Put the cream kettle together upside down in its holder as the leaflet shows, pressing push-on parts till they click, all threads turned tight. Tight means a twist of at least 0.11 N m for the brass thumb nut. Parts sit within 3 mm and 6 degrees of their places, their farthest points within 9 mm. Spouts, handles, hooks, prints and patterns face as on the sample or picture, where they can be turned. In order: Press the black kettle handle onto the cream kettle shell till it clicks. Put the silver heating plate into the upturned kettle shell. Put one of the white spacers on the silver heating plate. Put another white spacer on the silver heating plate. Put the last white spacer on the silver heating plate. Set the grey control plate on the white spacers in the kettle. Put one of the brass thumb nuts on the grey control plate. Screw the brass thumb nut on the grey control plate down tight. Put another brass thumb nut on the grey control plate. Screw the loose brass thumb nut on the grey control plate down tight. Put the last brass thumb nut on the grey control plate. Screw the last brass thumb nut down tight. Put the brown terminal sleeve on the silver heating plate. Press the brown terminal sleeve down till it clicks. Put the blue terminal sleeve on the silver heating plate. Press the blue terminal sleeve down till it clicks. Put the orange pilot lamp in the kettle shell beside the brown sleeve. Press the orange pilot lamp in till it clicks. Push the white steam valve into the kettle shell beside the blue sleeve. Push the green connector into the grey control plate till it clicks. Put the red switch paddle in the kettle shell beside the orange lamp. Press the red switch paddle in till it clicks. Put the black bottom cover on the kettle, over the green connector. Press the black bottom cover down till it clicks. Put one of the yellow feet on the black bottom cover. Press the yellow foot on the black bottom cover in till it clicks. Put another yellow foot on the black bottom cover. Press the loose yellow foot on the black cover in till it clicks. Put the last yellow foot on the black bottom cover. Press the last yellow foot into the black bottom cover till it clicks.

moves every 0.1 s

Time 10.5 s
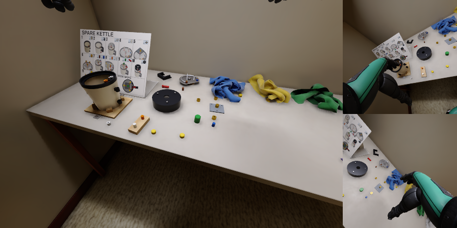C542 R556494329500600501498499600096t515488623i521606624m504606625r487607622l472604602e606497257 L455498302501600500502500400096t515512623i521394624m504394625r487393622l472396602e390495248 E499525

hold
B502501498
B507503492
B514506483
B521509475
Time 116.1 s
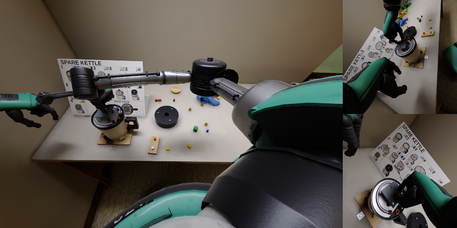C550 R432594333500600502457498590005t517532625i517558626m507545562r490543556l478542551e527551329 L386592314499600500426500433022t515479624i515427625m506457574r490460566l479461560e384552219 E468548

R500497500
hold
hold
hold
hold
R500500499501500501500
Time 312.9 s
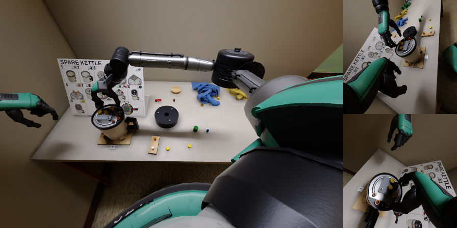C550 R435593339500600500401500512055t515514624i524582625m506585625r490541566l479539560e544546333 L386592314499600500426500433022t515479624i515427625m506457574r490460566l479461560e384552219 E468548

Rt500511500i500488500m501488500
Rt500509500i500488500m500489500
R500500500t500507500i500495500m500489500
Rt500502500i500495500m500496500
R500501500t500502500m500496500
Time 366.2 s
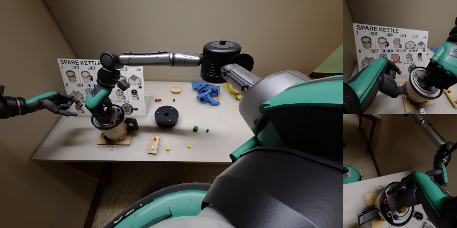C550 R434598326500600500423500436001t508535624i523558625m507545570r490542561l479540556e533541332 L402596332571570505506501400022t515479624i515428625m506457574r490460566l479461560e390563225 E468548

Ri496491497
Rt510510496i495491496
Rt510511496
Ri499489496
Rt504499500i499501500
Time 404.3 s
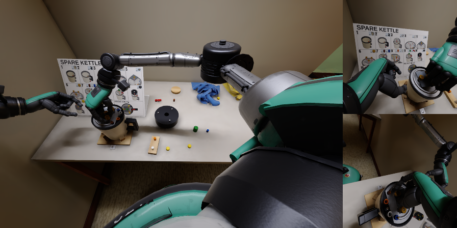C550 R435598326500600500423500436005t503533624i528560625m507545570r490542561l479540556e533541332 L402596332571570505506501400022t515479624i515428625m506457574r490460566l479461560e390563225 E468548

Rt506511499i495489498
Rt509511498i494488497
Rt509507499i495493498
Ri496493497
Rt509507498
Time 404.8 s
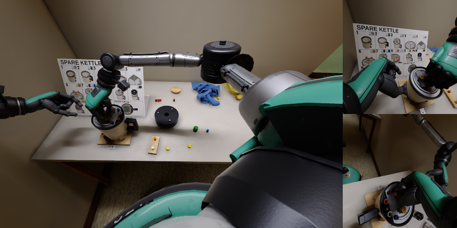C550 R435598326500600500423500436000t506537624i524556626m507545570r490542561l479540556e533541332 L402596332571570505506501400022t515479624i515428625m506457574r490460566l479461560e390563225 E468548

Rt510508497i496493496
Rt511508497i496492496
Ri495492496
Rt510510496
Rt509511496i497490496
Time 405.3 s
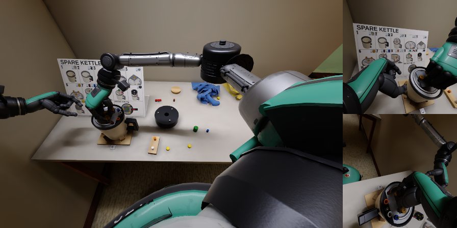C550 R435598326500600500423500436004t511533624i518559625m507545570r490542561l479540556e533541332 L402596332571570505506501400022t515479624i515428625m506457574r490460566l479461560e390563225 E468548

Rt508512496
Rt504499500i499501500
Rt502496500i499504500
Rt501496500i500504500
Rt496497500i503503500
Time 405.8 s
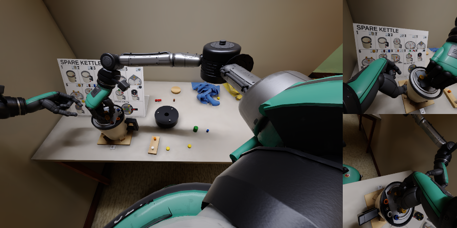C550 R435598326500600500423500436009t517530624i515563625m507545570r490542561l479540556e533541332 L402596332571570505506501400022t515479624i515428625m506457574r490460566l479461560e390563225 E468548

Rt490500500i508500500
Rt487504500i512496500
Rt489506500i511494500
Rt496508499i504493499
Rt504510499i497491498
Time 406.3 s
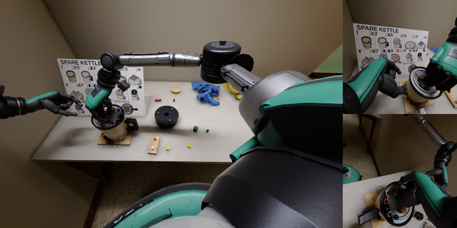C550 R435598326500600500423500436003t503534624i529558625m507545570r490542561l479540556e533541332 L402596332571570505506501400022t515479624i515428625m506457574r490460566l479461560e390563225 E468548

Rt509511498i494489497
Rt510507499i495492498
hold
Rt509507498i496493497
Rt509507498i496493497
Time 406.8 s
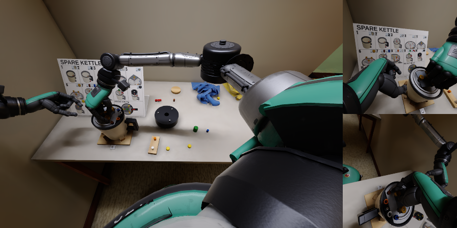C550 R435598326500600500423500436000t506536624i524556625m507545570r490542561l479540556e533541332 L402596332571570505506501400022t515479624i515428625m506457574r490460566l479461560e390563225 E468548

Rt510508497i495492496
Rt511509497
Ri496491496
Rt510511496
hold
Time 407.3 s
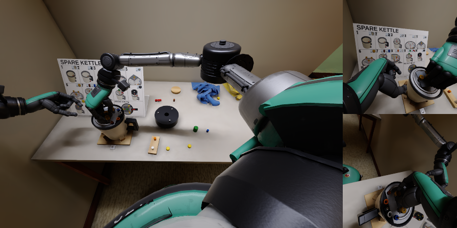C550 R435598326500600500423500436005t513533624i517560625m507545570r490542561l479540556e533541332 L402596332571570505506501400022t515479624i515428625m506457574r490460566l479461560e390563225 E468548

Rt504500499i498501500
Rt503497500i498503500
Rt502496500i498505500
Rt499497500i501503500
R500500500t493499500i507501500
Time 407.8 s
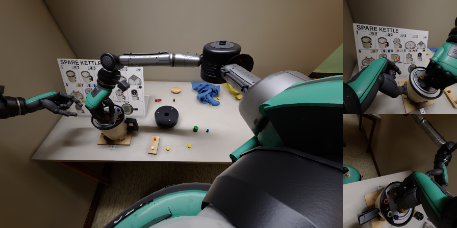C550 R435598326500600500423500436011t517529624i515564625m507545570r490542561l479540556e533541332 L402596332571570505506501400022t515479624i515428625m506457574r490460566l479461560e390563225 E468548

Rt488503500i511497500
Rt487506500i512495500
Rt493507500i507494500
Rt501509499i500492498
Rt507511498i495489497
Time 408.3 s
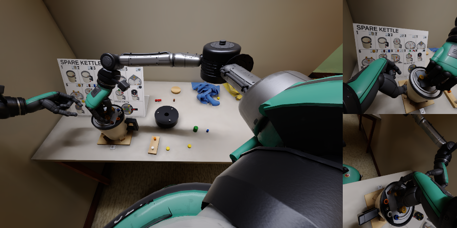C550 R434598326500600501423500436000t504536624i528557625m507545570r490542561l479540556e533541332 L402596332571570505506501400022t515479624i515428625m506457574r490460566l479461560e390563225 E468548

Rt509511498i494489497
Rt509506499i496493498
Ri496493498
Rt510507498i496493497
Ri495493496
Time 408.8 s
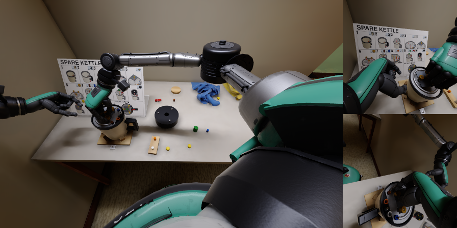C550 R434598326500600500423500436000t507536624i524556626m507545570r490542561l479540556e533541332 L402596332571570505506501400022t515479624i515428625m506457574r490460566l479461560e390563225 E468548

Rt510508497i495492496
Rt511509496i496492496
Ri496491496
Rt509511496
Ri499489497
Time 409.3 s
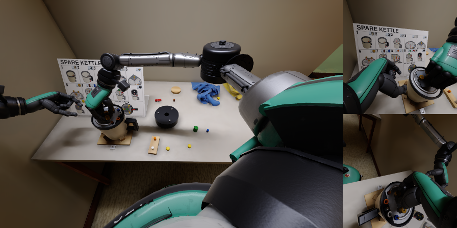C550 R435599326500600500423500436005t514533624i516560625m507545570r490542561l479540556e533542332 L402596332571570505506501400022t515479624i515428625m506457574r490460566l479461560e390563225 E468548

Rt503499500i499502500
Rt502496500i499505500
Rt501496500
Rt495497500i504503500
Rt489501500i509499500
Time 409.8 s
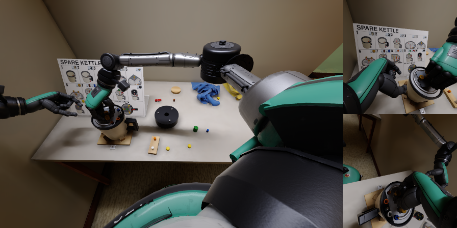C550 R434599326500600500423500436011t516529624i516564625m507545570r490542561l479540556e533541332 L402596332571570505506501400022t515479624i515428625m506457574r490460566l479461560e390563225 E468548

Rt486505500i512495500
Rt490507500i509493500
Rt498508499i503492499
Rt505510499i497490498
Rt509511498i495489497
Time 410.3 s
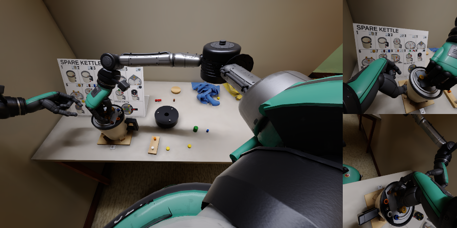C550 R435599326500600501423500436000t504537623i527556625m507545570r490542561l479540556e533541332 L402596332571570505506501400022t515479624i515428625m506457574r490460566l479461560e390563225 E468548

Rt509507499i495492498
Rt509507499
Rt509507498
Rt510507498i496493497
Rt510508497i495492496
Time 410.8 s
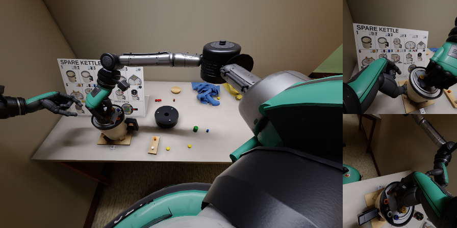C550 R434598326500600500423500436000t507536624i524557626m507545570r490542561l479540556e533541332 L402596332571570505506501400022t515479624i515428625m506457574r490460566l479461560e390563225 E468548

Rt511509497i495492496
Rt511510497i496491496
Rt510511496i497490496
Rt509512496
Rt504500500i498501500
